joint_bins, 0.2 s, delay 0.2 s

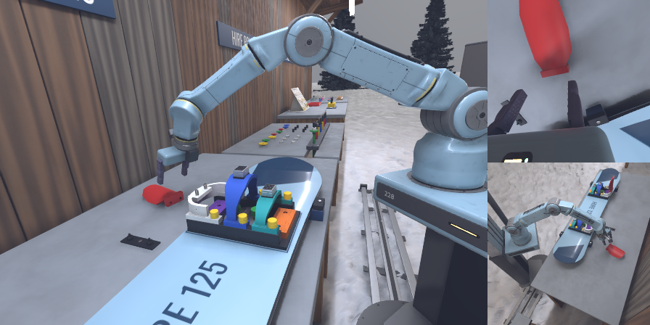R joints 15 58 -13 65 -12 48 -156, 712 -292 94, 20 -28 -94, -84 -55 -1, 70. Torso joints 568. Base. Camera 715 425 325, -25 -92 -30, -96 28 -7

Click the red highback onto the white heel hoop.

129 129 129 128 128 125 128 248 128 128 128 128
